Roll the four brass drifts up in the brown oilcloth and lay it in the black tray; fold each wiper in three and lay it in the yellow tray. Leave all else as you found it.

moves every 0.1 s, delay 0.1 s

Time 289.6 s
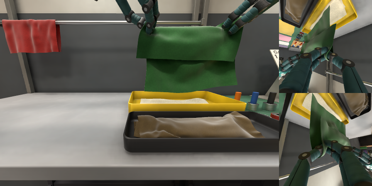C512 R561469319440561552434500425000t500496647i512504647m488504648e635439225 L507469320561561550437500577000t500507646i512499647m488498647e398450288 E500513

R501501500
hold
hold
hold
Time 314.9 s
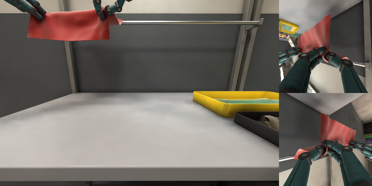C512 R473453341435544562431500428000t500496646i512504647m488505647e583451299 L419453340564544563430500571000t500504646i512495647m488495647e366444232 E500513

R527504482498499498500 L528503483498502502500
R530505486498499498500e528499488 L530505487498502502500
R531506489498499498500e530500486 L531505490
R531506491498499498500e531500484 L532506491499501501500
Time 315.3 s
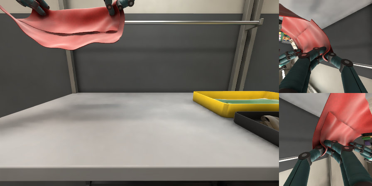C512 R485455334436548560431500427000t500497646i512504647m488505647e595451295 L431455333563548560431500573000t500504646i512495647m488495647e367443231 E500513

R531506492 L532506492498501501500
R532507493499499499500 L532506493498501501500
R532507494498499498500 L532506494499501501500
R532506495498499498500 L532506494499501502500
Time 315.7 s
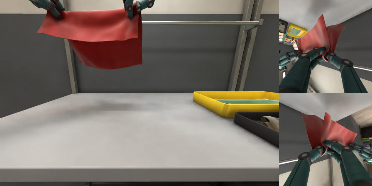C513 R499460331437550559432500427000t500497646i512504647m488505647e608455287 L445460331564551558433500574000t500504646i512495647m488495647e366449240 E500513

R532506494 L533506494
R533506495499499499500 L533506495499501501500e506509527
R533506495499499499500e527499471 L533506495499501501500e508509529
R533506495498499499500e525497469 L533505494499501501500e510508530
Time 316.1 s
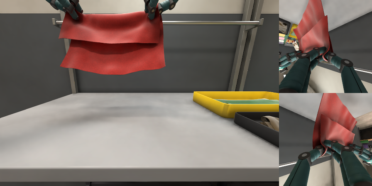C513 R513463329437552557433500426000t500497646i512504647m488505647e620456275 L459463329563553556434500575000t500504646i512495647m488495647e368454252 E500513

R532505495498499499500e524497467 L532506494499501501500
R532506496499499498500 L532506495499501501500
R533506496 L533506495499501501500
R533505496499499499500 L533505496499500501500
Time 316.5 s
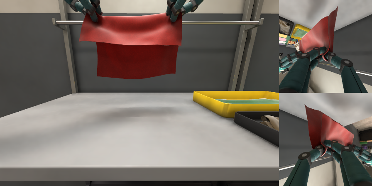C512 R525463326437554555434500425000t500497646i512504647m488505647e628452265 L471463326563554556434500575000t500504646i512495647m488495647e372454260 E500513

R533506496 L533505495499500501500
R534505496499500499500 L533505496499501501500
R534505497499500498500 L533505496499501501500
R533505498 L533506497499501501500
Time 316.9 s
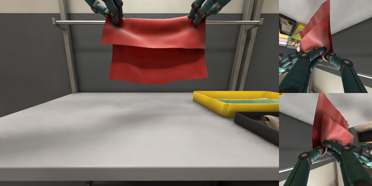C512 R541466324437556554435500424000t500497646i512504647m488505647e635448245 L487465324562557554434500576000t500504646i512495647m488495647e384457277 E500513

R533505498499499499500 L532506497499501501500e527499525
R531505498 L529505498e525498521
R527504499499499499500 L526503498499500501500e524499519
R520503499 L520503499e519499514
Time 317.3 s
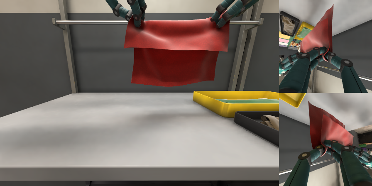C512 R554467323437558553436500423000t500497646i512504646m488505647e636444234 L499467323562558553435500576000t500504646i512495647m488495647e392456285 E500513

R514502500499500499500 L514502500
R507502500 L507502500
L502500500500501500500
R500500500
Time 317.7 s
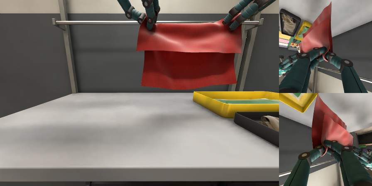C513 R560471324438559552436500424000t500497646i512504646m488505647e635444230 L506471324562559552436500577000t500504646i512495647m488495647e398458291 E500513

hold
hold
hold
hold
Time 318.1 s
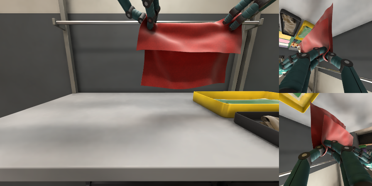C513 R560471324438559552435500424000t500497646i512504646m488505647e635444230 L506471324562559552436500577000t500504646i512495647m488495647e398458291 E500513

R499501500
hold
hold
hold
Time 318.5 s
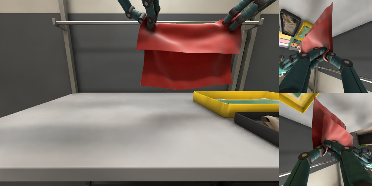C513 R560471324438559552435500424000t500497646i512504646m488505647e635444230 L506471324562559552436500577000t500504646i512495647m488495647e398458291 E500513

hold
B500498500
B500494500
B500489500
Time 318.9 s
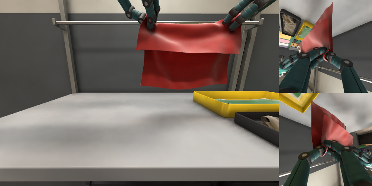C513 R560471324438559552435500424000t500497646i512504646m488505647e636444230 L506471324562559552436500577000t500504646i512495647m488495647e399458291 E500513

B500485500
B500480500
B500476500
B500473500
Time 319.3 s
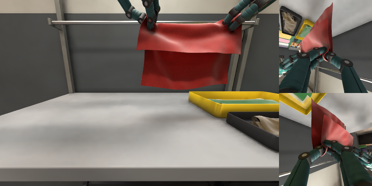C513 R561470320438559552436500423000t500497646i512504646m488505647e639442226 L507469320562559552436500577000t500504646i512495647m488495647e401457286 E500513

B500470500
B500467500
B500465500
B500464500
